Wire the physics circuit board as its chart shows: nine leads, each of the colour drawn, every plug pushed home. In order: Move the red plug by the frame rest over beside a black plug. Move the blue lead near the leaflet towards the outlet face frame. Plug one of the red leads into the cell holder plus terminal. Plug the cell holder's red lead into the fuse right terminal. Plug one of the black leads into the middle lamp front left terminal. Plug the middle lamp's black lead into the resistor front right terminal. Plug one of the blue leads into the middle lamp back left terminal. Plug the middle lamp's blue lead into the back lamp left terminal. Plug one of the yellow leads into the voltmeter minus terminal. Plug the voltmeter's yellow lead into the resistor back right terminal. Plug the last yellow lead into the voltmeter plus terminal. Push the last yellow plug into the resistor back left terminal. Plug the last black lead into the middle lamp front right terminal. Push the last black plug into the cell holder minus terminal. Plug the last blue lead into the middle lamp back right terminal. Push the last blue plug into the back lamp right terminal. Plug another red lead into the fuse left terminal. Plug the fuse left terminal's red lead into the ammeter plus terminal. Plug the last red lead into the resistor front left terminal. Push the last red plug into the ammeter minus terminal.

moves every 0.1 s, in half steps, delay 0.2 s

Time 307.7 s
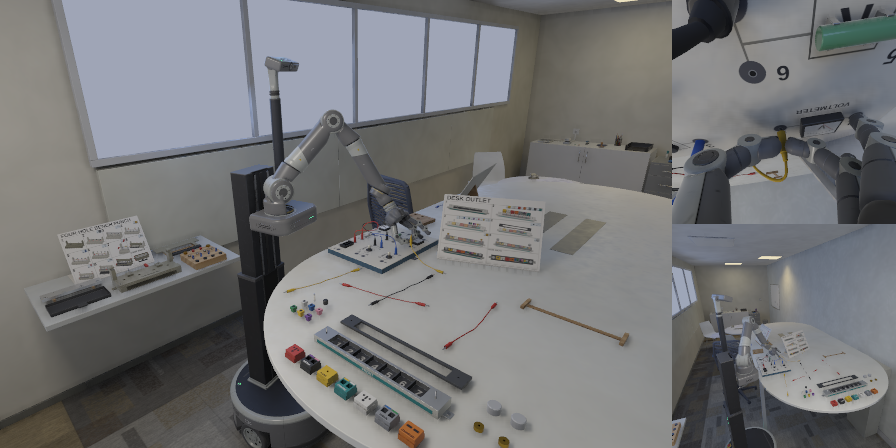C520 R581687690547579460578483560004t500485658i530594676m500512662r470594676e492551723

hold
hold
hold
hold
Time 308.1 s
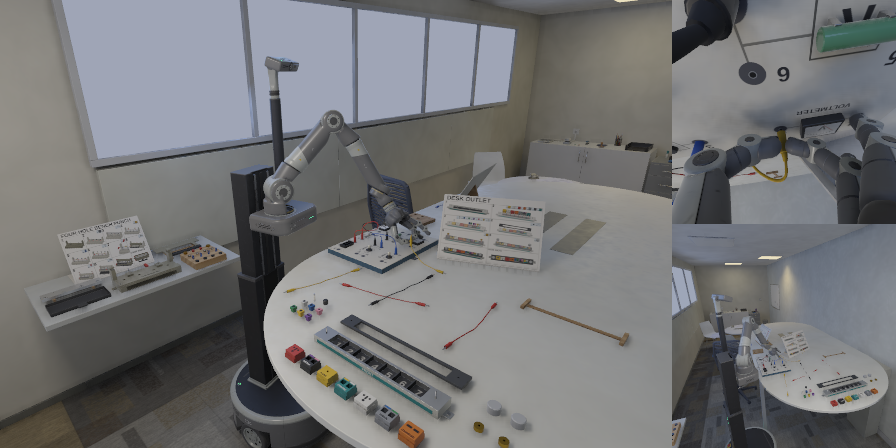C520 R581687690548578460578483560004t500485658i530594676m500512662r470594676e492552724

R504504500t500508496m500486491
R502502500502500502500t500501500m500499500
R502500500509500509500t500498500m500501500
R504496498517500514500t500497500m500503500
R504490496519500516500t500496500m500505500
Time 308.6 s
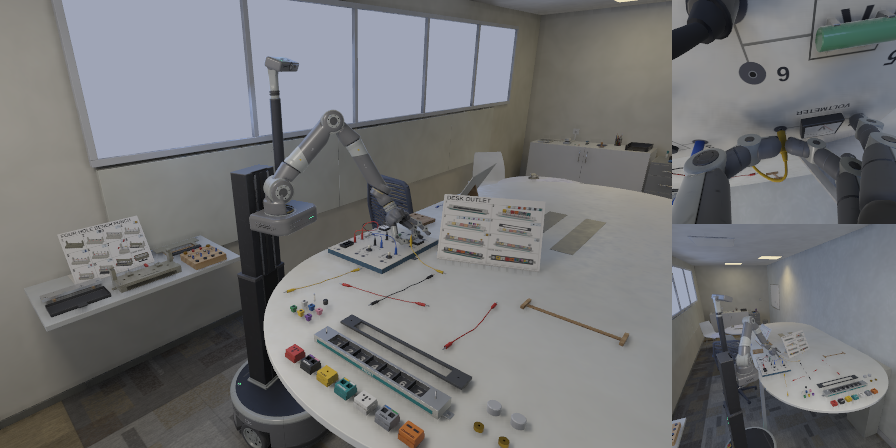C520 R581687690546580461578484560004t500484658i530594676m500512662r470594676e492551723

R502488496520498518500t500493500i500509496m500508499r500509496e502486412
R500488496522498520500t500495500i500517491r500519490e502492414
R502490496524498522500t500498500i500517491m500504499r500520489e506500412
R505490494526498522500t500500499i500516490m500501499r500518488e507508416
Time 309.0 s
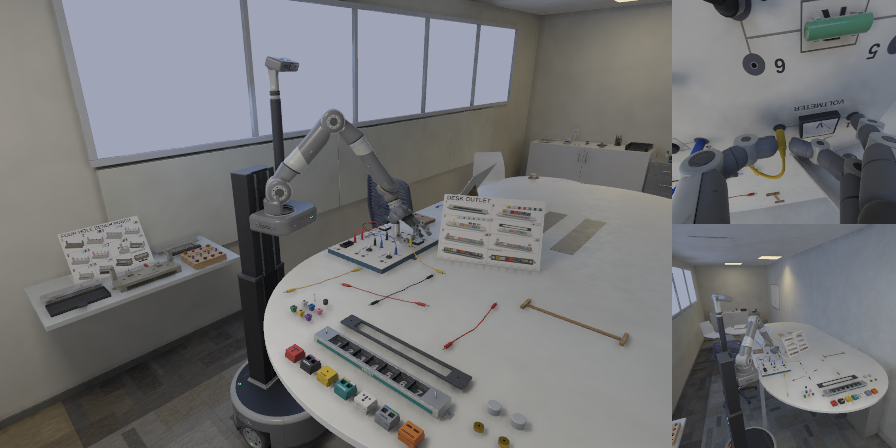C520 R582685690536589473580486558014t500479658i530598675m500517661r470598675e493548706

R505490494528498525500i500514489r500513490e511516419
R505494492532498529500i500511491r500510492
R507498493533498531500t500504500i500509492m500496500r500507494
R507500493524500520500t500505500m500495500
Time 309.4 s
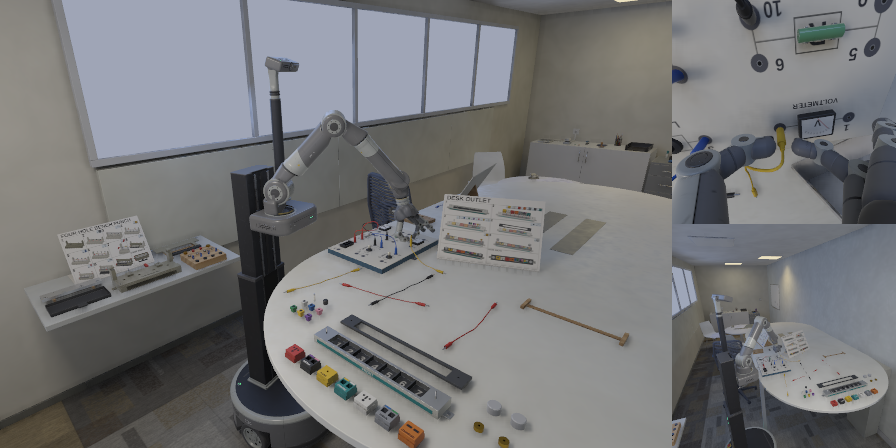C520 R582683690519598491581489557018t500478657i530618663m500519660r470620661e495550689

Rm500495500
R498500502t500504500i500501499m500495500
Rt500503500m500495500
Rt500498500m500495500
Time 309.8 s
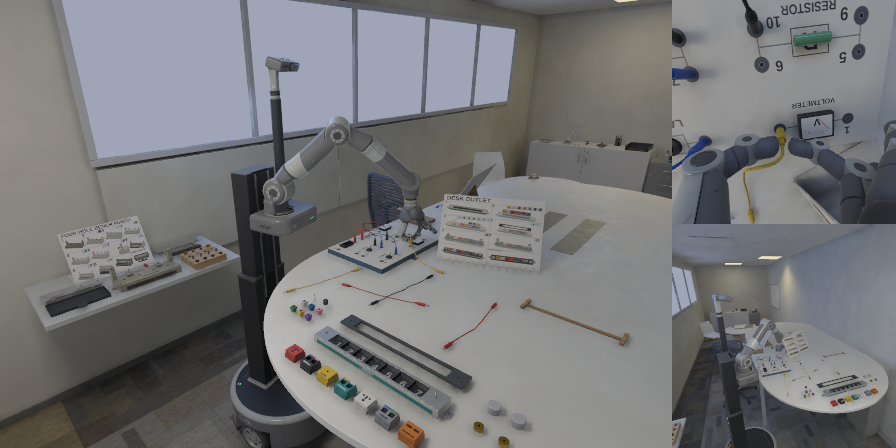C520 R583684689507600505582491556009t500482658i530624657m500515660r470622659e499556677

Rm500495500
Rt500501499i500500501m500498499
Rt500506497i500496504m500494495r500499500
R500500500t500510495i500493506m500489492r500496503
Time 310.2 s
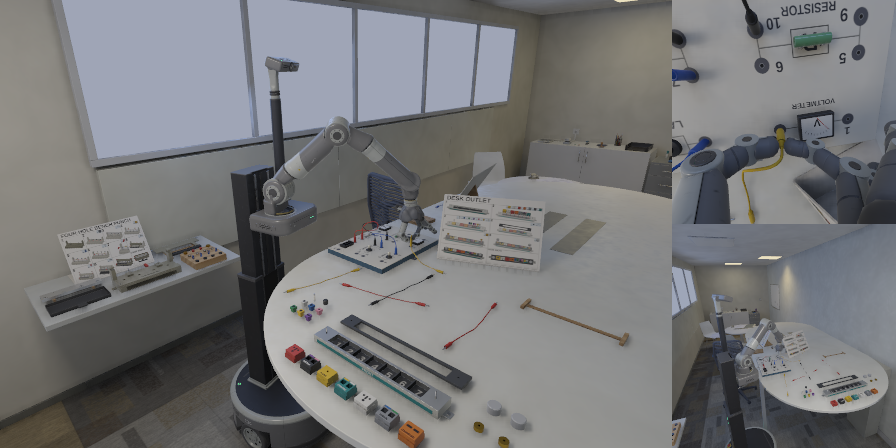C520 R583684689507600505582491556005t500481658i530624657m500509660r470622660e499556677

Rt500510495i500493506m500487491r500493506
Rt500511495i500492506m500486491r500494505
R500502500i500492506r500495503
R500506500i500492506m500485491r500495503
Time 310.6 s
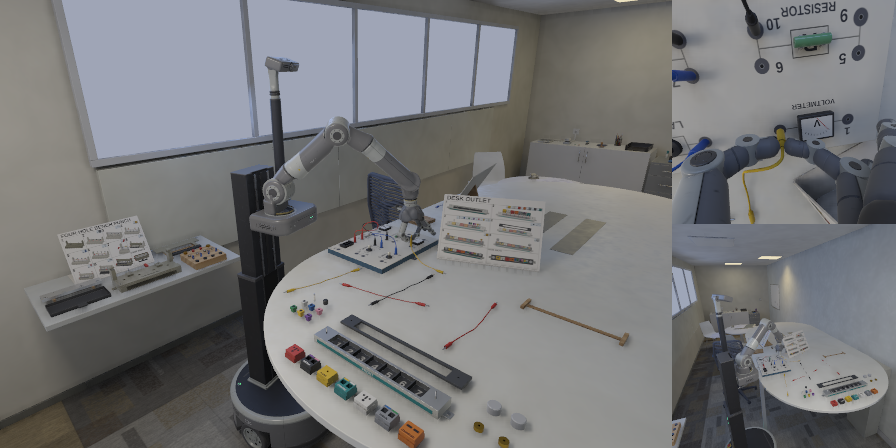C520 R583684689507600505582491556004t500483658i530618662m500510660r470614666e499556677

R500510500i500492505r500497502
R500514500i500492505
R500518502i500492505
R500520502i500492505r500503498
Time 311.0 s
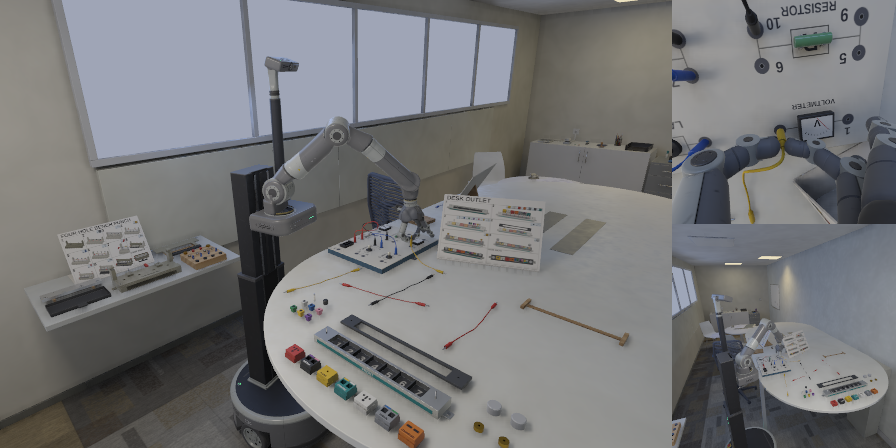C520 R583684689508600505582491556004t500483658i530609669m500511660r470604673e499556677

R500520500i500492504
R500522500
R500524500
Ri500496501
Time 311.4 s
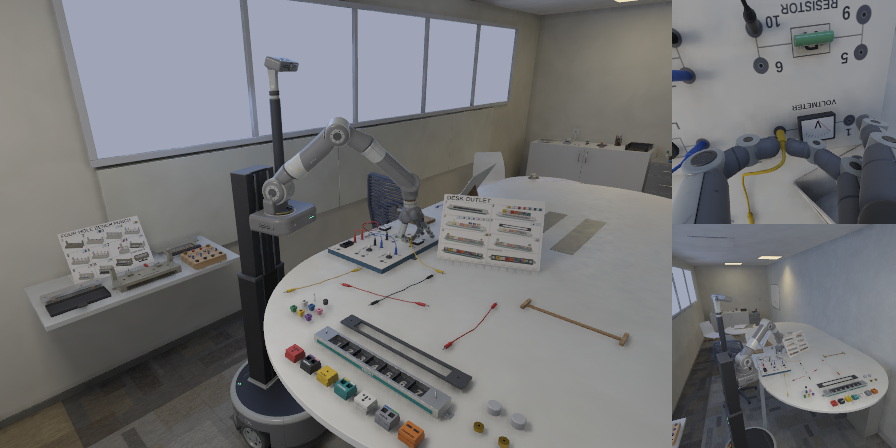C520 R583685689508600504582491556005t500483657i530599674m500511659r470605672e500556677

hold
hold
R500508500i500501500m500485492r500504497
R500502502t500506497i500510495m500491496r500505496
R498500504t500498499i500522488m500503499r500514490
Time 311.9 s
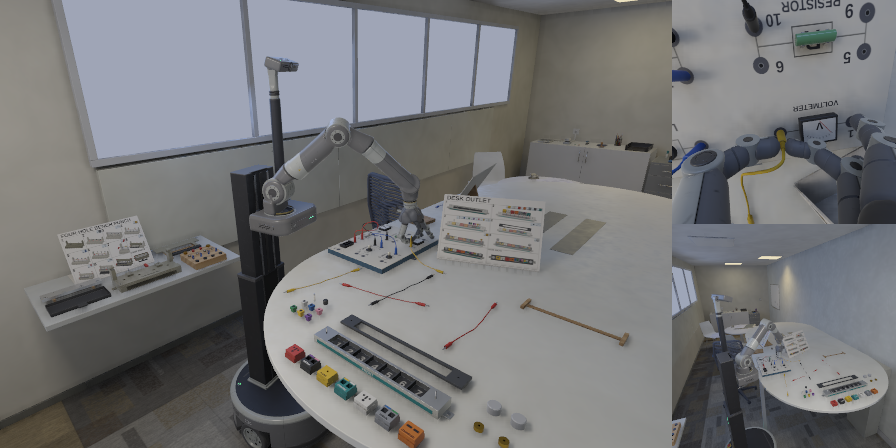C520 R583686689508600505582491556005t500483657i530594676m500511659r470605672e500557677

R495496510t500494501i500522487m500509501r500521483
R488490521i500516489m500511501
R479482528t500495501i500512490r500511490
R475476536m500504500r500508493
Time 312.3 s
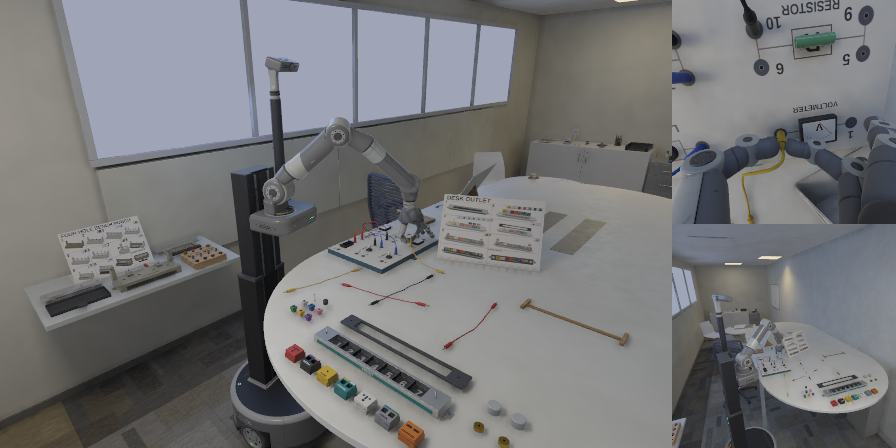C520 R582686690507600505582491556008t500482657i530613667m500513659r470614666e499556677

R475472534r500505496
R487462515r500505496
R501454492500494500500
R508442477494480499500
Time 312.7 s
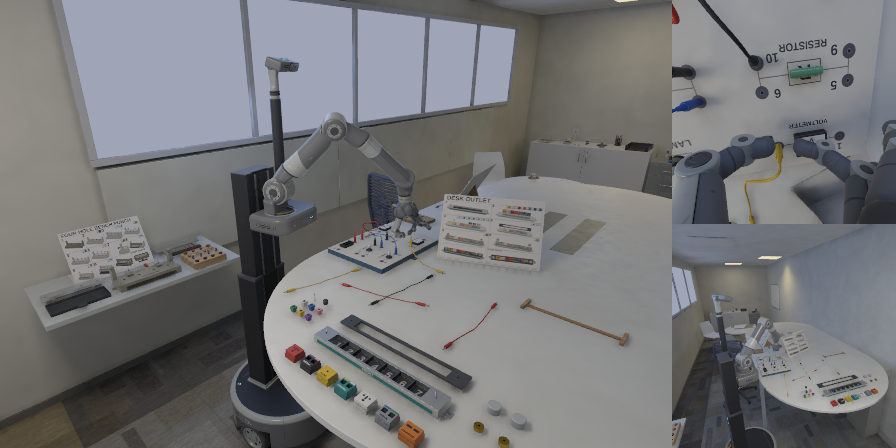C520 R577681697508600505582491556020t500477658i530624658m500521660r470623658e495551681

R508434473488468497500
R508434479486462497500
R508440479484458499500
R508446479482456498500
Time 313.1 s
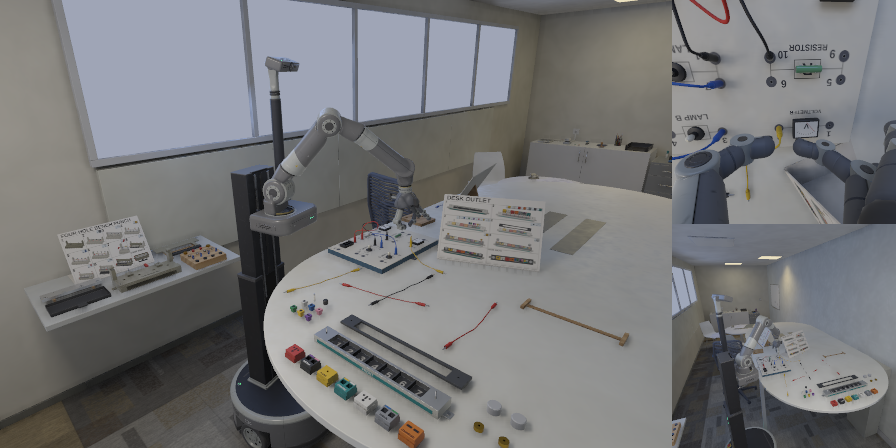C520 R578668694509600501573493568021t500477658i530624657m500521660r470623658e489546681

R508450481482456498500
R506450482482456500500
R506454482482454502500
R508458481480454502500
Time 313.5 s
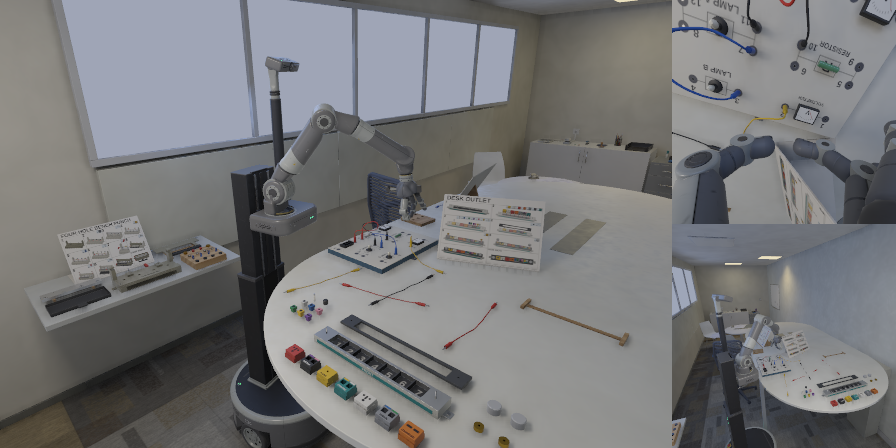C520 R580655689512599492546501589021t500477658i530624657m500521660r470623658e484542682

R508460479480454502500
R508462479480454504500
R508464477479456506500
R510468473479456506500
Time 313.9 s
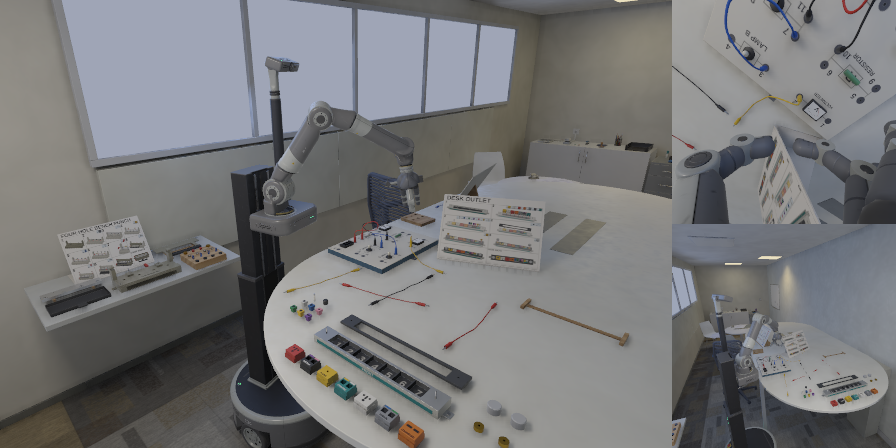C520 R581645684515597483511516598021t500477658i530624657m500521660r470623658e481540683

R511472471477456508500
R511476467477456510500
R511482465477456510500
R513490463477456510500
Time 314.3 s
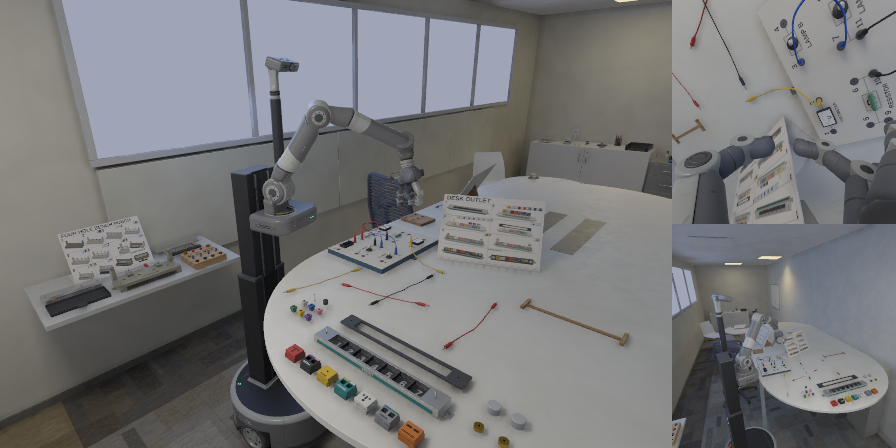C520 R584638678518594473476531592021t500477658i530624657m500521660r470623658e479539684

R513496463477456512500
R512504461477458514500
R512512461475458514500
R513518463475458514500
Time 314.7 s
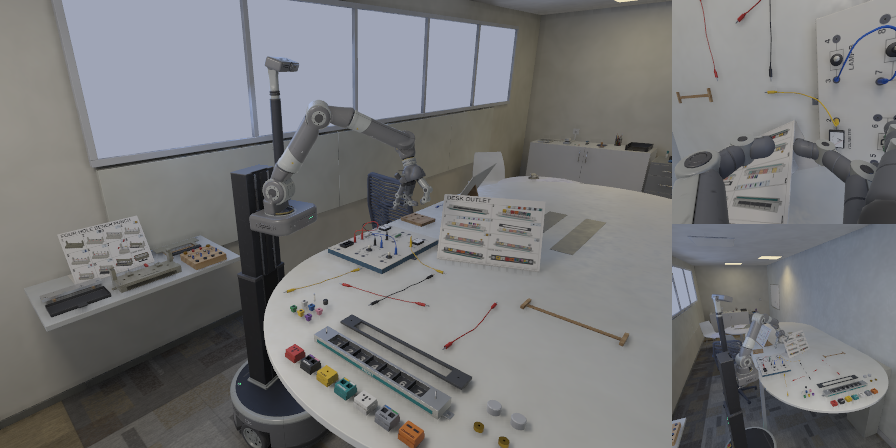C520 R587635670521591463443542571021t500477658i530624657m500521660r470623658e480539683

R511522469476460516500
R511528471474460518500
R510532473474460518500
R508536475474462518500
